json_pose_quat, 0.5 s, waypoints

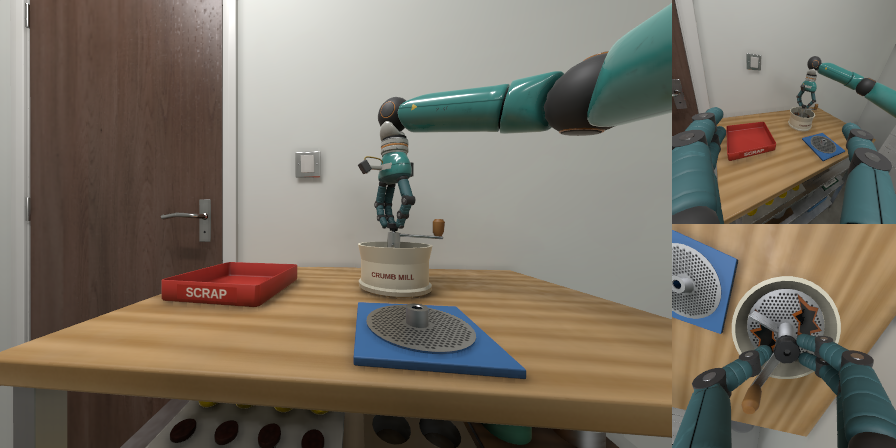R 575 -366 150, 0 0 -100, 99 -13 0, 28, tips 0 -22 145, 12 22 146, -12 24 147. L 440 179 318, 48 -87 -7, -87 -49 8, 126, tips 0 75 145, 12 -74 147, -12 -74 147. Base. Head -25 0. Camera 179 -38 144, 91 -42 0, -42 -91 0
{"right": {"position": [0.575, -0.366, 0.150], "rotation": [0.002, 0.750, 0.661, 0.000], "gripper": 0.028, "thumb": [0.000, -0.022, 0.145], "index": [0.012, 0.022, 0.146], "middle": [-0.012, 0.024, 0.147]}, "left": {"position": [0.440, 0.179, 0.318], "rotation": [0.371, 0.645, -0.344, 0.573], "gripper": 0.126, "thumb": [0.000, 0.075, 0.145], "index": [0.012, -0.074, 0.147], "middle": [-0.012, -0.074, 0.147]}, "base": [0.000, 0.000, 0.000], "head": [-0.436, 0.001]}

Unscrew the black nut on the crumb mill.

{"right": {"position": [0.577, -0.364, 0.148], "rotation": [0.001, 0.983, 0.186, -0.001], "gripper": 0.034, "thumb": [0.000, -0.025, 0.144], "index": [0.012, 0.025, 0.146], "middle": [-0.012, 0.025, 0.147]}, "head": [-0.436, 0.000]}
